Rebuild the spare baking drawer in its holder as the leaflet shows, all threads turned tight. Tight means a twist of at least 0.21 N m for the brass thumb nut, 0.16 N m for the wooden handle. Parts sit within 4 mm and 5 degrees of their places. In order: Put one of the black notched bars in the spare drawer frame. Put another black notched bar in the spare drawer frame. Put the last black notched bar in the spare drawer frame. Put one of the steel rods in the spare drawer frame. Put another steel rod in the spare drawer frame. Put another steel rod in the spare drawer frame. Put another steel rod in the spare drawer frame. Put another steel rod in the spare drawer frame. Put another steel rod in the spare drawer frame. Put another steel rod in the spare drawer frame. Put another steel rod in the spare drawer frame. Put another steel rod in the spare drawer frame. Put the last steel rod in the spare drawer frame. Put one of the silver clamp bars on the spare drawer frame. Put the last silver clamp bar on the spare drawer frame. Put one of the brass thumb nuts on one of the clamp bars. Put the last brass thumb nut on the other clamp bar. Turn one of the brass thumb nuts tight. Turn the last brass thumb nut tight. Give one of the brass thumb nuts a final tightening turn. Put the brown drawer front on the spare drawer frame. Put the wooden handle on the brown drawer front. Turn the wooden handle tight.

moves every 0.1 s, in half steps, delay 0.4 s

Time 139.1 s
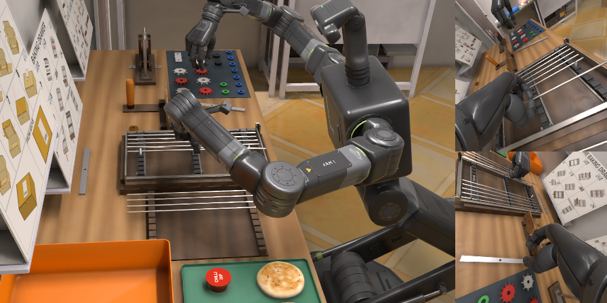C533 R494708697500600500446500416022t515528624i524565625m506565625r490540566l479540559e563693756 L493725601515599504512502401000t518463606i519448608m506455563r490457556l478458551e541698521

hold
hold
hold
hold
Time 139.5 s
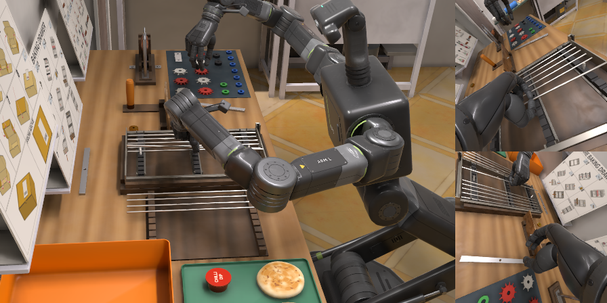C533 R493708696500600500446500416022t515528624i524565625m506565625r490540566l479540559e563693756 L492729606515599502512500401000t518463606i519448608m506455563r490457556l478458551e537699526

hold
hold
L502498496
hold
hold
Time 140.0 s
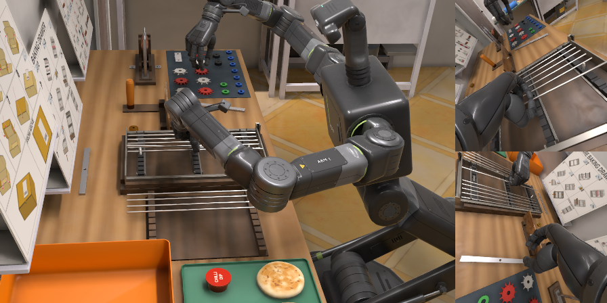C533 R494708697500600500446500416022t515528624i524565625m506565625r490540566l479540559e563693756 L492729606515599502512500401000t518463606i519448608m506455563r490457556l478458551e537699526

hold
L501508507500500497500
L500518513501500494500
L500524513
L501520504
L503520500
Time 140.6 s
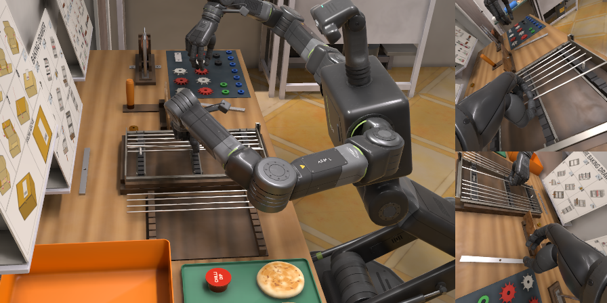C533 R494708697500600500446500416022t515528624i524565625m506565625r490540566l479540559e563693756 L492729606515599502512500401000t518463606i519448608m506455563r490457556l478458551e537699526

L503516498
L503510498
Lt500498499
Lt500499499i500501499
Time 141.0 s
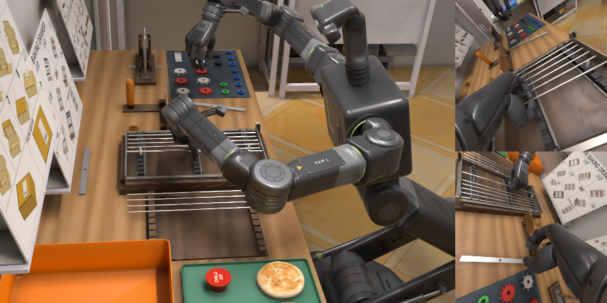C533 R493708697500600500446500416022t515528624i524565625m506565625r490540566l479540559e563693756 L492734608517598502512500401000t518463606i519448608m506455563r490457556l478458551e536702528

Lt500501500i500499500
Lt500501500i500498500
Lt500502500i500498500
Lt500505500i499494500m500501502r500501502l500501501
